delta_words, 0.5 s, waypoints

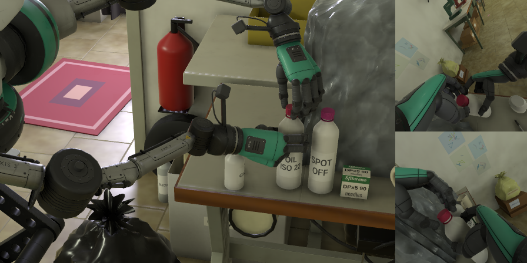R 197 740 1246, 60 32 74, 78 -1 -63, 48, tips 15 16 124, 24 79 125, 6 78 125, -10 43 56, -22 42 51. L 194 672 1247, 0 100 1, -39 -1 92, 32, tips 15 -23 124, 21 -70 126, 4 -70 125, -13 -71 122, -28 -73 109. Camera 872, 0 50 86, 100 1 0

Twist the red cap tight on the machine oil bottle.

R left 1 close 15t502537489i498480496m499480494r500500500l500500500 L right 1 up 3 near 4 tipnear 1 ccw 49 tipright 1 close 1t500500500i500500500m500500500r500500500l500500500
